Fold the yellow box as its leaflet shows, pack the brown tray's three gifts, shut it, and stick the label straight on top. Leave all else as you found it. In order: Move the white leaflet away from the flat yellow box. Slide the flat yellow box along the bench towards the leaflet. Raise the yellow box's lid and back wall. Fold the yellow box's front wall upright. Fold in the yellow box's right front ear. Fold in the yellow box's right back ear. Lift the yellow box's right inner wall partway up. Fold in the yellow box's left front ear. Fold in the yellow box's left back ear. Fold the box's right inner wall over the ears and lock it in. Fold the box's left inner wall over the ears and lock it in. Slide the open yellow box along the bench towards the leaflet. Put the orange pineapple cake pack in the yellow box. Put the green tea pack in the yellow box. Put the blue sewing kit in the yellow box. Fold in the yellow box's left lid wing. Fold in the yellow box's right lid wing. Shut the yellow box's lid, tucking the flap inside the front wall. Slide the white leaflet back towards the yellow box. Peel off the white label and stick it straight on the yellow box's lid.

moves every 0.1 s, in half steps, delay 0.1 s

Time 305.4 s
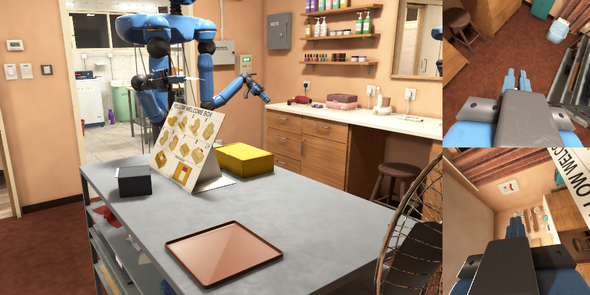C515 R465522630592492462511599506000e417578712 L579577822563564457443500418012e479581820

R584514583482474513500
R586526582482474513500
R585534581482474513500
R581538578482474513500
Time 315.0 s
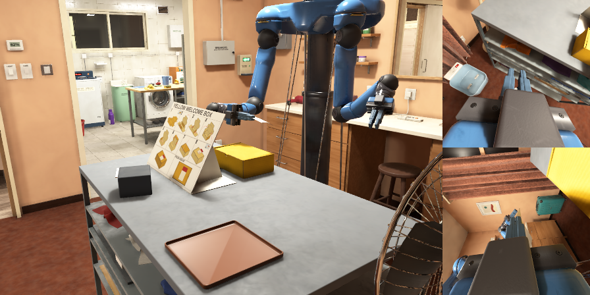C515 R534566625573505432489599496000e545568725 L645570579452564440422500563012e650573682

B537547459
B537547459
B536547460
B534545462
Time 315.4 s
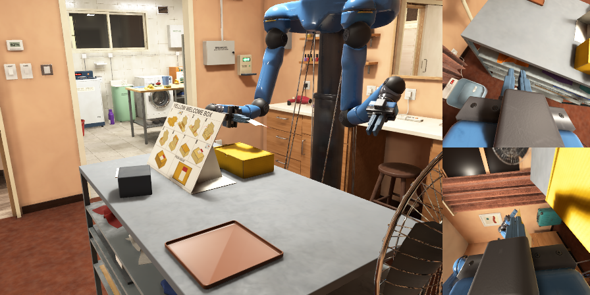C515 R526566611563505423489599497000e551568708 L631570551445564447431500572012e650573653

B531540465
B527534470
B521528476
B515521482
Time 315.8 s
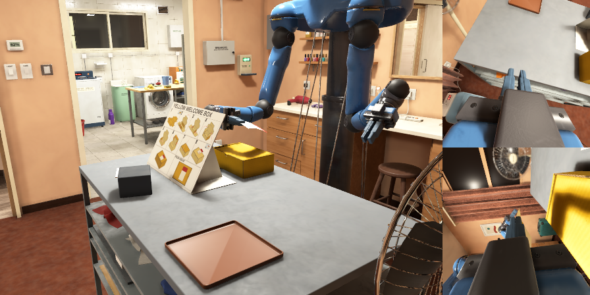C515 R519567598555505416489599499000e554568691 L616570528439565454439500579012e646573624

B510514488
hold
hold
hold
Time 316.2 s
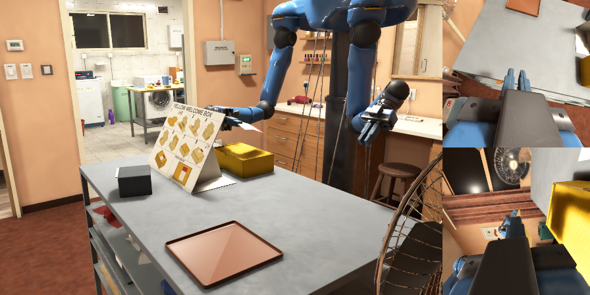C515 R518567596553505415489599499000e555568688 L613570524438565455441500581012e645573619

hold
hold
hold
hold
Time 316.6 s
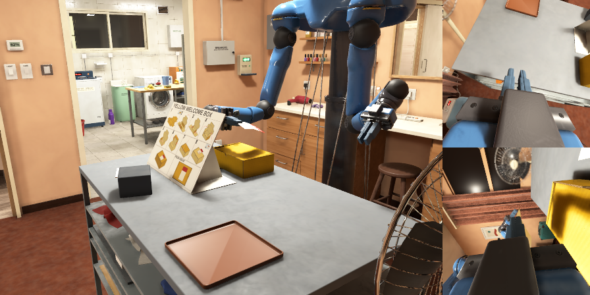C515 R518566597553505415489599499000e555568689 L613569525438564455441500581012e645573619

hold
hold
hold
R496518502496500507500 L458508530505502497516
